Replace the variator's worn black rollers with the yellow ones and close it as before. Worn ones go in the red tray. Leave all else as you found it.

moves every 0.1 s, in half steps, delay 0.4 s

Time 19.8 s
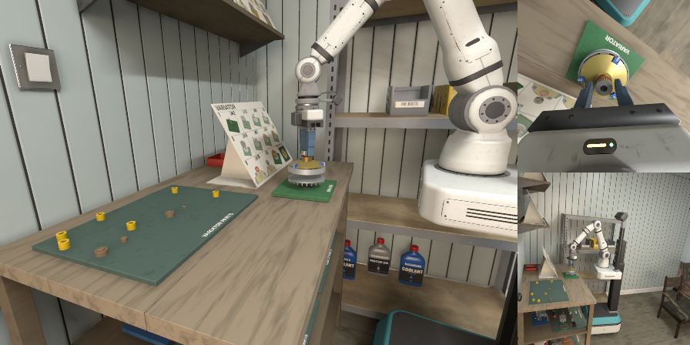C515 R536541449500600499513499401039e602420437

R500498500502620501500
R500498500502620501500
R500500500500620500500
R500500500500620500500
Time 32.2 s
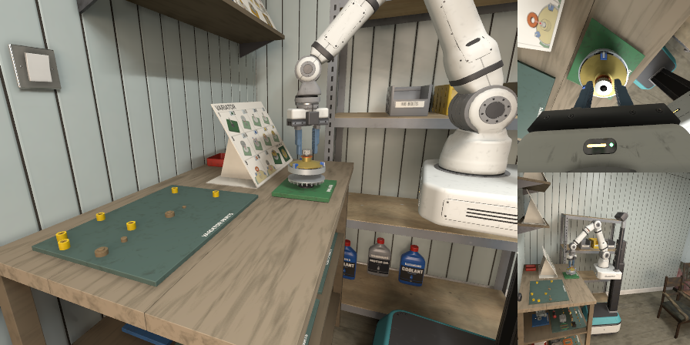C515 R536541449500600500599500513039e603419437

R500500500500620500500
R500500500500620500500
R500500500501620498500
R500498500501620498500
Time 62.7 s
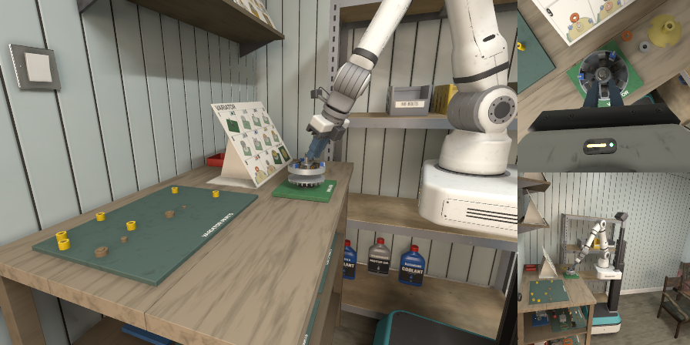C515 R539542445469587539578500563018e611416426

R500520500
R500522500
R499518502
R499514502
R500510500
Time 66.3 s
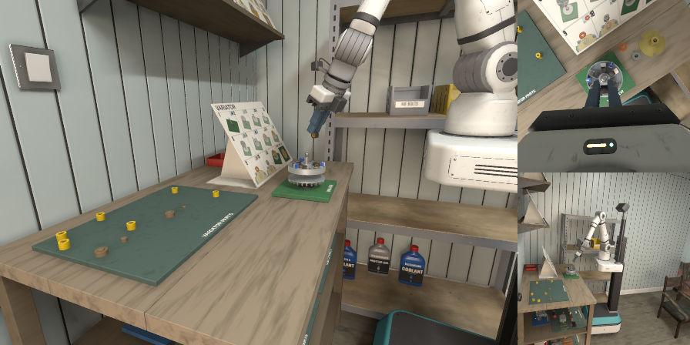C515 R539524446469587539578500563013e606394426

B540501538
B541502541
R498502499 B538502541
B532502536
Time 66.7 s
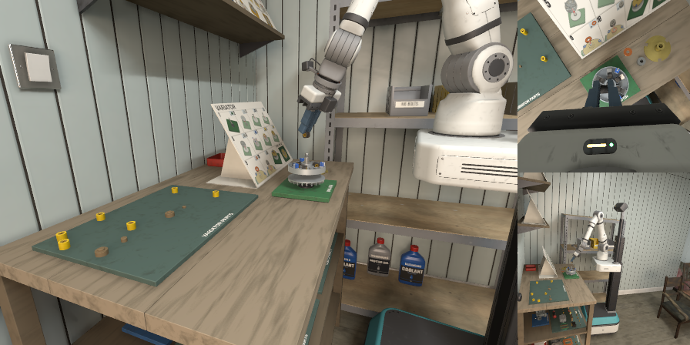C515 R531524447468587538576500565013e600394428

B523503526
B511504513
R502498501
hold
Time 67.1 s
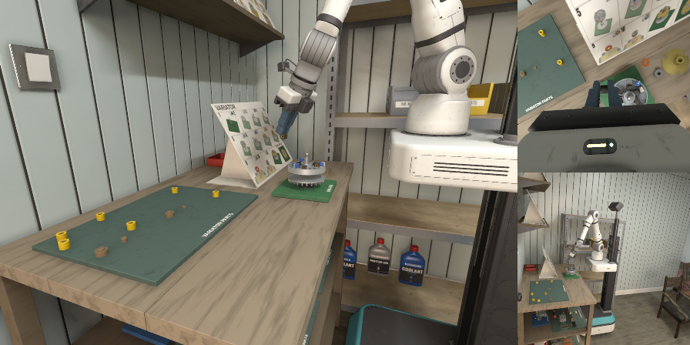C515 R515524444465587535570500571013e585394432

hold
hold
R489504501497508501500 B500500500
R478508503496520505500
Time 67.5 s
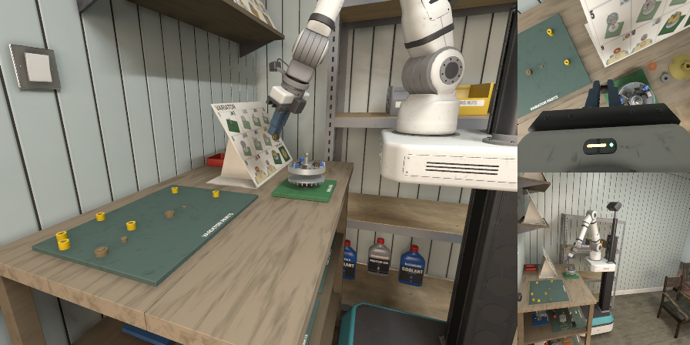C515 R511524442464587534568500573013e579394433

R455516508493538508500
R435524512489554513500
R421530513486566516500
R414532515487572521500
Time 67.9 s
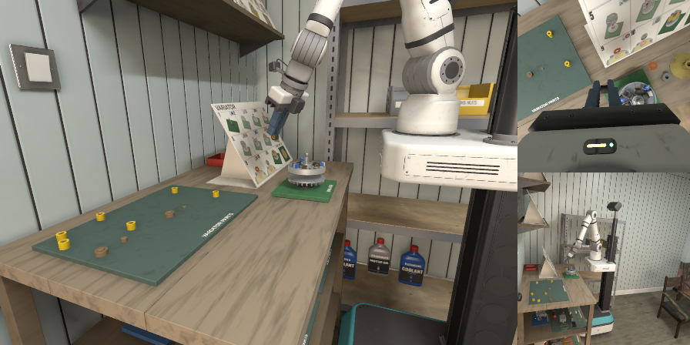C515 R510524442464587534569501572013e579394433

R413532519488574523500
R414534521488576523500
R416534524488576523500
R416534528492576525500
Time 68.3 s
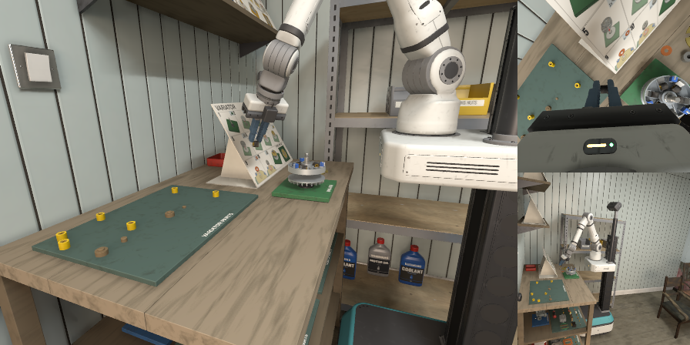C515 R495530445472587540593515534013e565401431

R421534534493578525500
R423534539493578527500
R429530546495578528500
R437528548497578528500
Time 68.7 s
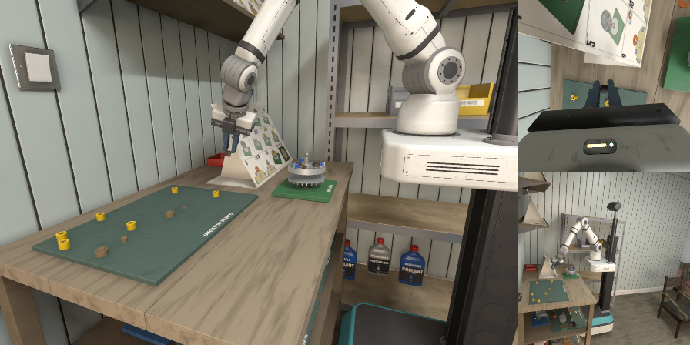C515 R476537450482587546592532477013e548414431

R447524550496578530500
R456520548494580530500
R466516550494580530500
R472514550494578530500
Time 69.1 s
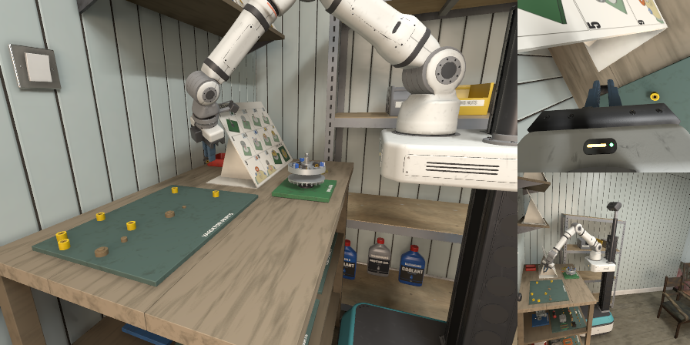C515 R460544459494587550555544429013e534430434

R478510552494578530500
R486508554495580528500
R493506559493580525500
R498504561492580525500
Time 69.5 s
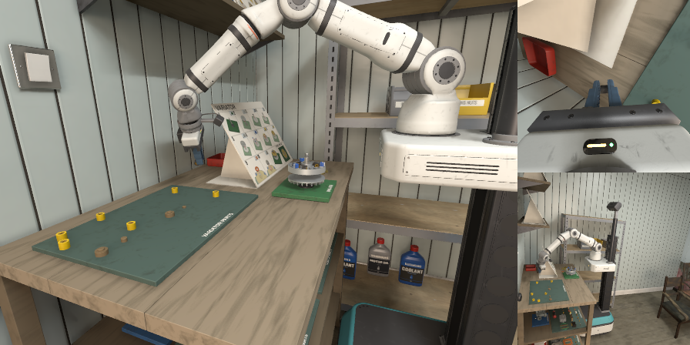C515 R451549470504589546495547412013e526444441

R506504568492580525500
R512504576490580522500
R518506582487576519500
R521506587486570516500
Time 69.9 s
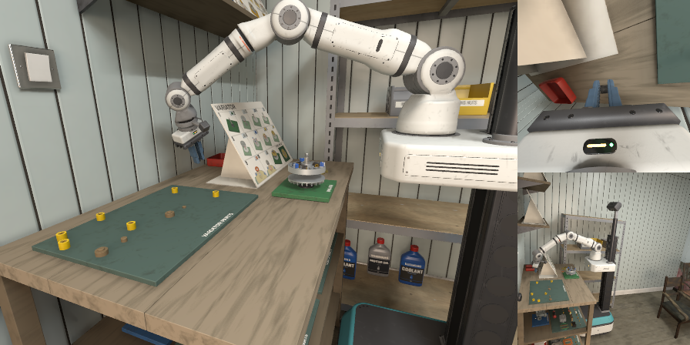C515 R448551482511592537437535431013e523452450

R525504589487562514500
R527504587489556513500
R524504584489548513500
R521504581489542513500
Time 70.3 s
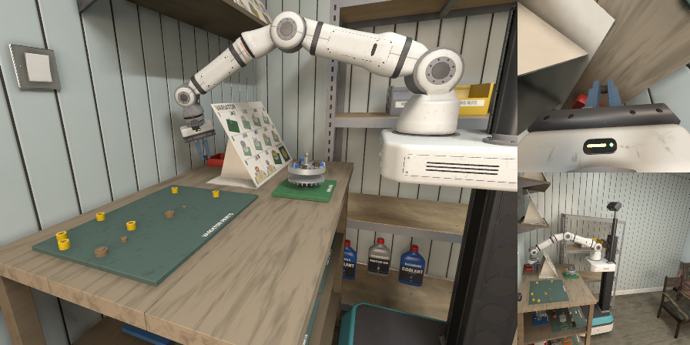C515 R451552499514597521405519477013e524456463

R518502576492534512500
R513502568494526511500
R510500558495520509500
R508502551497516508500
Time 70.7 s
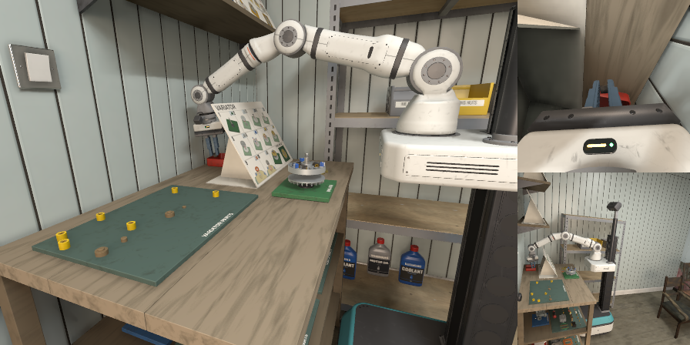C515 R456553518510599507402508515013e528457478

R505500540498510506500
R502500526499506504500
R500498513
hold
